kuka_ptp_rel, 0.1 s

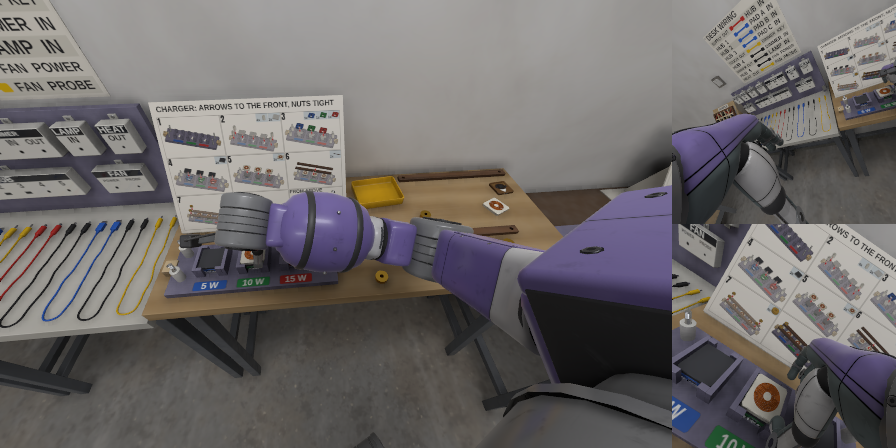R joints 66 25 -57 110 12 -102 81, 510 -73 56, 3 7 -100, 91 -42 0, 33, tips 16 13 110, 16 81 111, 7 42 70, -10 42 61. L joints 125 116 -46 138 112 -95 27, 240 360 377, 0 0 -100, -100 0 0, 96, tips 15 12 123, 21 -106 124, 4 -106 125, -13 -107 122. Torso joints 442. Base. Head -32 49. Camera 149 -41 503, 56 -35 -75, -53 -85 0

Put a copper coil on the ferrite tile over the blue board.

R: PTP_REL {A1 -1.23, A2 4.01, A3 1.61, A4 2.74, A5 1.82, A6 1.49, A7 -1.88}
R: GRIP(33.8)
L: PTP_REL {A1 0.02, A2 0.09, A3 -0.14, A4 -0.06, A5 -0.05, A6 0.07, A7 -0.15}
